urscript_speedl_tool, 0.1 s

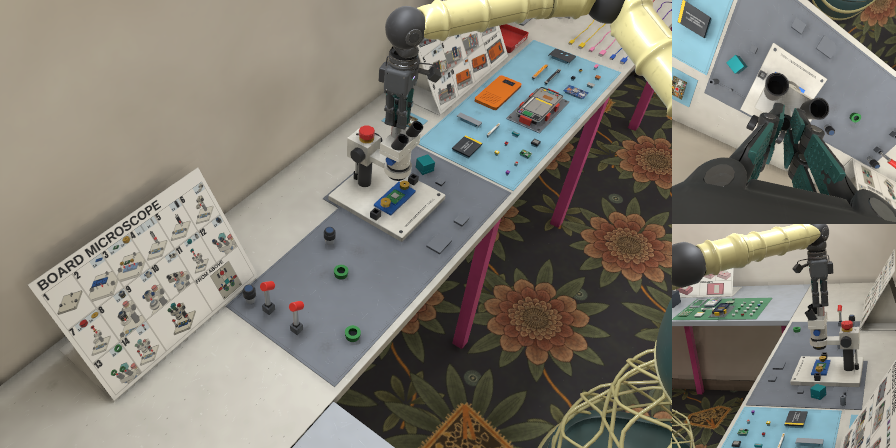R 145 926 1213, 0 100 0, -42 -1 -91, 12. Camera 1204, 0 73 68, 100 0 0

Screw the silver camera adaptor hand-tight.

speedl(in_tool([0.000, 0.001, 0.000, 0.01, -0.01, 1.93]), a=5)
rq_move(234)
